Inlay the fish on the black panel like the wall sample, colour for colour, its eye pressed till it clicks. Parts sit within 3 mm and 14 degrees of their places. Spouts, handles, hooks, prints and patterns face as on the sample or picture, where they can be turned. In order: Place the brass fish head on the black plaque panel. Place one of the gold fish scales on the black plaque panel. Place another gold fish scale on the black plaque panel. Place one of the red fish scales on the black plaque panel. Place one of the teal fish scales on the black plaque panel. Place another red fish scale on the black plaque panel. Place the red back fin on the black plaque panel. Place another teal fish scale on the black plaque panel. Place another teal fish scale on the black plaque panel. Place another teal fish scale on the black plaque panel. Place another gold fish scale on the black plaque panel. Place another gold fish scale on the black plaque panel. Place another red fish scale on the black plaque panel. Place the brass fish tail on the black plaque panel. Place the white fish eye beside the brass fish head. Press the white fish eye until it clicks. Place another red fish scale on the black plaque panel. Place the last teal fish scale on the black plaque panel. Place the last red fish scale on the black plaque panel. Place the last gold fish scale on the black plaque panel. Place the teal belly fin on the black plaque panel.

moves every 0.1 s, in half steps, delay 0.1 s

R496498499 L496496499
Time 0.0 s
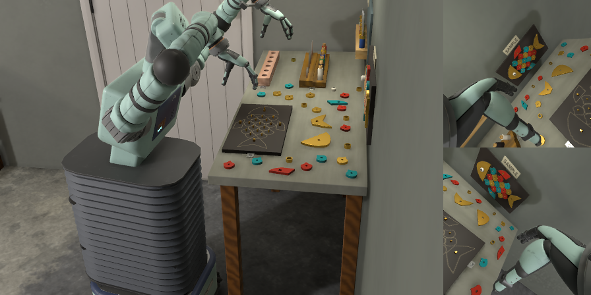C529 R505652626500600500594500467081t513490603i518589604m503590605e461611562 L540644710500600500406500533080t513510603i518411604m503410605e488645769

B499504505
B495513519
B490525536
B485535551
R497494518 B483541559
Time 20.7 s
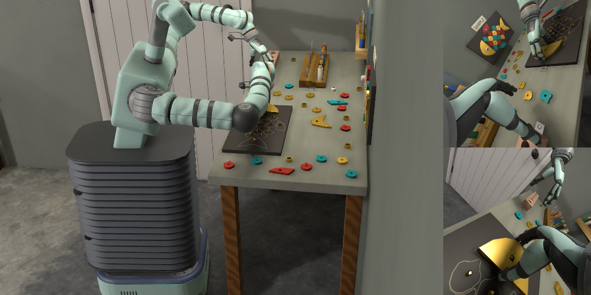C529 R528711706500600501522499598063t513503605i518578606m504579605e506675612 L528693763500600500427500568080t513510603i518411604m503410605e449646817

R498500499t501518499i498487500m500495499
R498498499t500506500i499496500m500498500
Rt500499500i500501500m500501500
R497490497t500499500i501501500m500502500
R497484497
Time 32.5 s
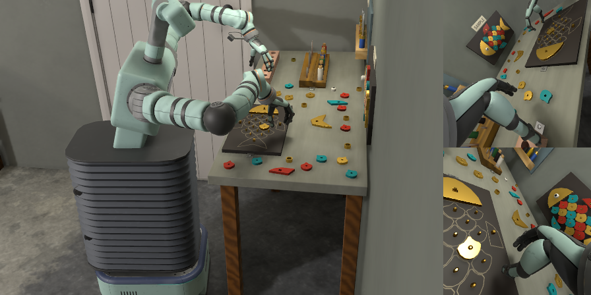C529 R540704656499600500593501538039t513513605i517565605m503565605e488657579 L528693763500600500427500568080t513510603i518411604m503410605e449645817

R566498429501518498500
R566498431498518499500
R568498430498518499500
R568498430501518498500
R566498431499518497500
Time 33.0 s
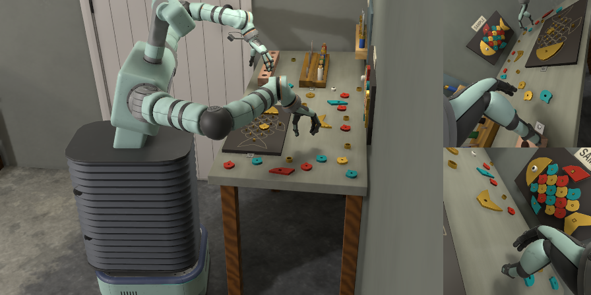C529 R559704637499600501598501521039t513513605i517565605m503565605e486659576 L528693763500600500427500568080t513510603i518411604m503410605e449645817

R566498431499518497500
R568498432498518499500
R565502433498518499500e521506523
R554516444499516497500
R543528457499512497500
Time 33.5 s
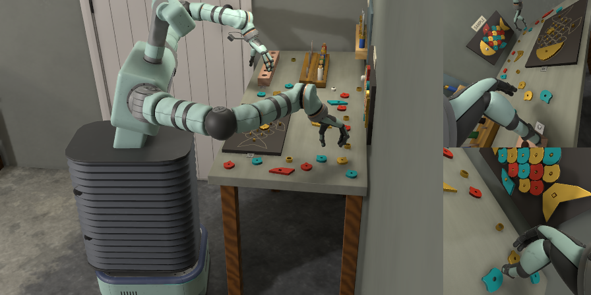C529 R578705618499600500600501504039t513513605i517565605m503565605e489661579 L528693763500600500427500568080t513510603i518411604m503410605e449645817

R528526472499508497500
R515516484
R505506493500502500500
hold
hold
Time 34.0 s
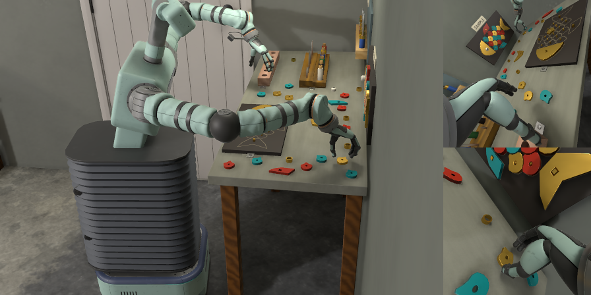C529 R584710612499600500600501499039t513513605i517565605m503565605e492664583 L528693763500600500427500568080t513510603i518411604m503410605e449645817

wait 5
R497496501
hold
R498496499
hold
hold
R496502499501500498500
R496510499
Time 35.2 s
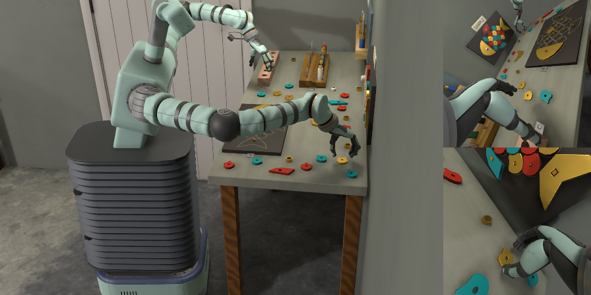C529 R584710613499600500600501499039t513513605i517565605m503565605e492664583 L528693763500600500427500568080t513510603i518411604m503410605e449645817

R498516499
R498518499t500504500i500498500m500497500
R498516499t500506500i500495500m500495500
R497512501m500495500
Rt500505500i500495500m500495500
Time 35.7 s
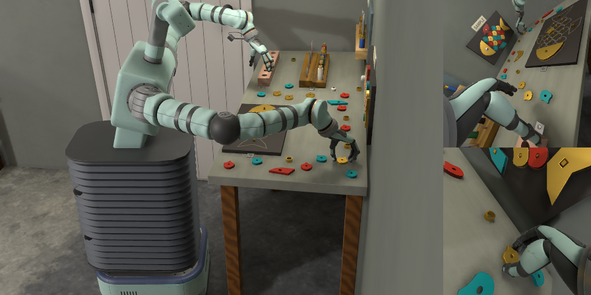C529 R584715612500600500600500499034t513516605i517563605m503563605e492667582 L528693763500600500427500568080t513510603i518411604m503410605e449645817

Rt500503499i501500500m500499500
Rt501507498i500498499m500498499
Rt501510498i500496499m500497499
hold
R496500499i500496499m500496499
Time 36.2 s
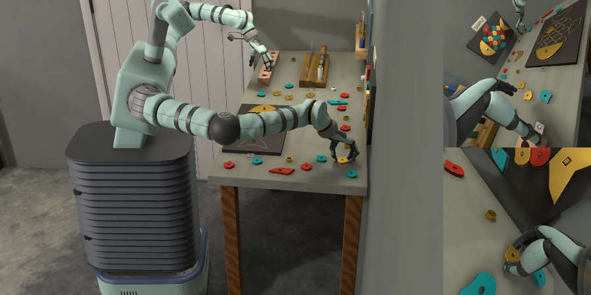C529 R583715613500600500600500499028t513519604i518559605m503561605e492667583 L528693763500600500427500568080t513510603i518411604m503410605e449645817

Rt501510498i500495499
hold
R498494499
R498486499
R498474499
R496466500
R490462505
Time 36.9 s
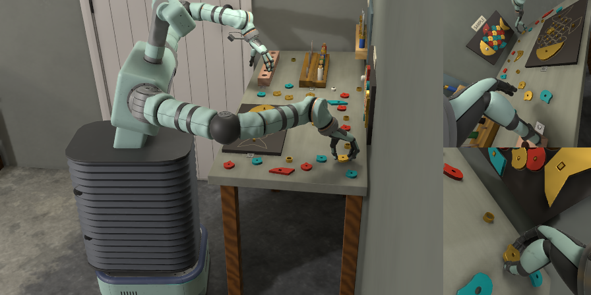C529 R584712613500600500600500499028t513519604i518559605m503561605e492666582 L528693763500600500427500568080t513510603i518411604m503410605e449645817

R481460510498496499500
R466460521498492499500
R451464532500488500500
R433476545502484501500
R420488555502482501500
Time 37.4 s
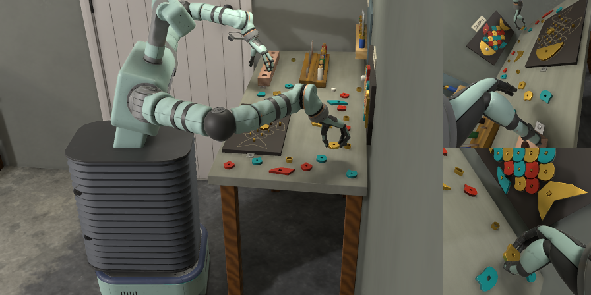C529 R575703618501600499600499506028t513519604i518559605m503561605e488661579 L528693763500600500427500568080t513510603i518411604m503410605e449645817

R415494559502480501500e476486478
R414496561501480503500e481484484
R414498561499478502500
R414496561499478502500
R412498560501480503500
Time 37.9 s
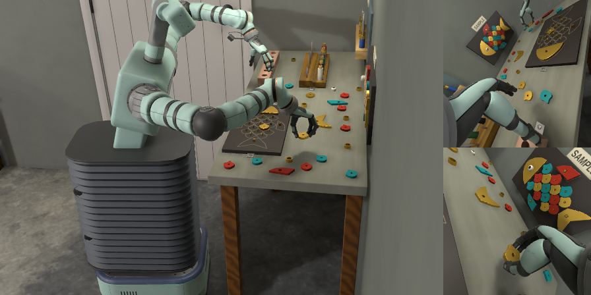C529 R552702635501600499597499525028t513519604i518559605m503561605e481657572 L528693763500600500427500568080t513510603i518411604m503410605e449645817

R412496560502480501500
R413496562502478501500t500509498m501495499
R416498559501478503500
R427506549501482503500
R443514540501486503500
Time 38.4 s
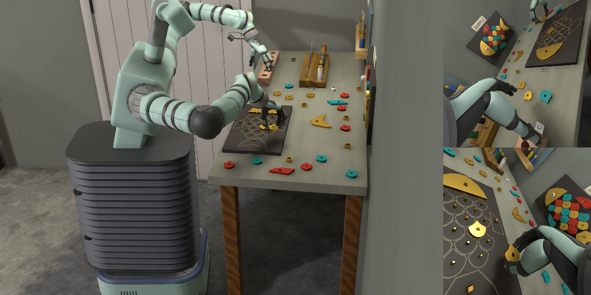C529 R530702651501600500590499543028t513519604i518559605m504561605e480655572 L528693763500600500427500568080t513510603i518411604m503410605e449645817

R461516528501490503500
R474514516
R486506508500498500500
hold
hold
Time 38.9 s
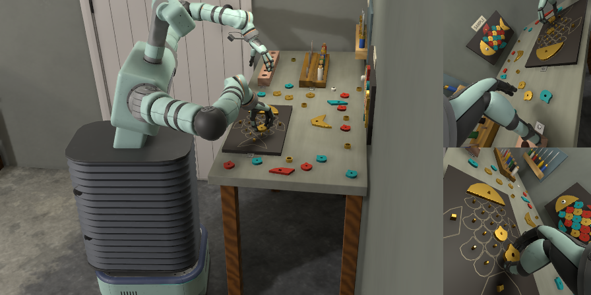C529 R522706657500600500587500549028t513519604i518559605m504561605e482657573 L528693763500600500427500568080t513510603i518411604m503410605e449645817

hold
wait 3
R496506499
R496514499500498500500
R498516499
R498512499
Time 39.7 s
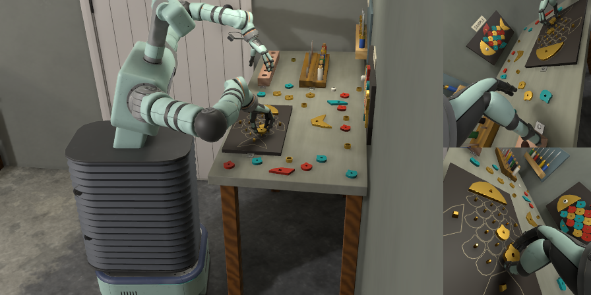C529 R522708657500600500587500549028t513519604i518559605m504561605e482658573 L528693763500600500427500568080t513510603i518411604m503410605e449645817

R498510499
R498508499
R498504499
Rt500507499i500496500m500496499
R498498499t500502500i500499500m500499500
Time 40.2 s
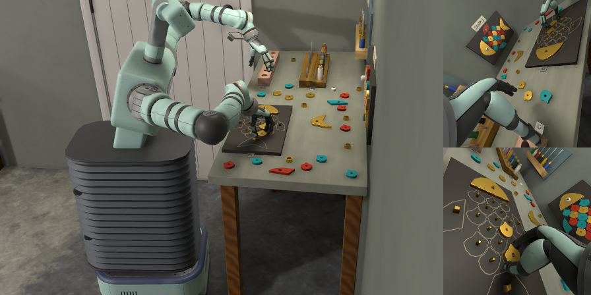C529 R522712657500600500587500549028t513519604i518559605m504561605e483660573 L528693763500600500427500568080t513510603i518411604m503410605e449645817

R498498499t500499500i500501500m500501500
Rt500499500
Rt500498500i500502500m500502500
Rt500498500i500503500m500502500
Ri500502500m500502500
Rt500498500
